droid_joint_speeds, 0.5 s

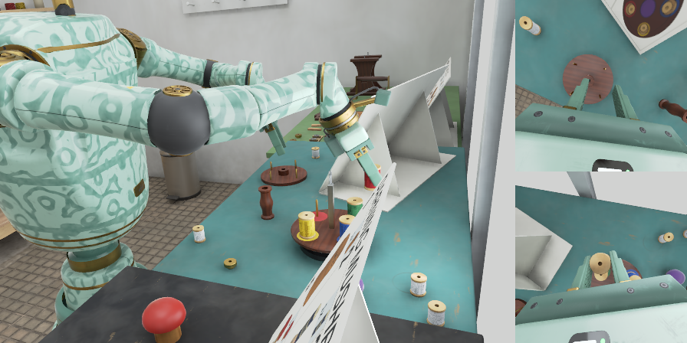R joints 88 17 -83 71 83 -84 -107, 667 -79 143, 46 7 -89, 14 -99 -1, 31. L joints 61 55 -64 123 87 -106 -86, 468 242 100, 32 0 -95, -1 -100 0, 44. Torso joints 306. Base. Camera 555 -850 472, -13 92 -37, 99 11 -9

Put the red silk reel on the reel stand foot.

[-0.01, 0.16, -0.12, 0.80, -0.03, -0.27, 0.65, 0.75, 0.00, 0.00, 0.00, 0.00, 0.00, 0.00, 0.00, 0.60, 0.000, 0.000, 0.000, 0.000]
